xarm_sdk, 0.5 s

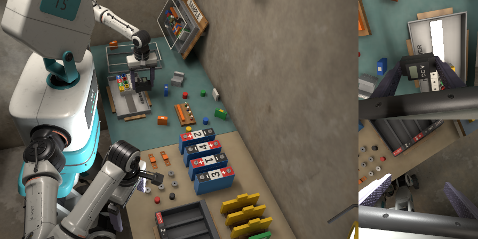R 290 -330 267, 0 0 -100, -42 -91 0, 128. L 289 380 102, 0 0 -100, -96 -26 0, 75. Base. Camera 372 -799 1187, 6 66 -75, 100 -2 6
right.set_servo_cartesian([289.5, -330.1, 267.5, 179.9, 0.0, -25.0])
right.set_gripper_position(850)
left.set_servo_cartesian([289.0, 379.6, 101.6, 179.9, 0.0, -74.8])
left.set_gripper_position(499)
base.move(0.0, 0.0, 0.0)

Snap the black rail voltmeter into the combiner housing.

right.set_servo_cartesian([289.4, -330.2, 267.5, 179.9, 0.0, -25.0])
left.set_servo_cartesian([289.0, 379.7, 101.9, 179.9, 0.0, -74.8])
left.set_gripper_position(441)
base.move(-44.5, -0.1, 0.7)
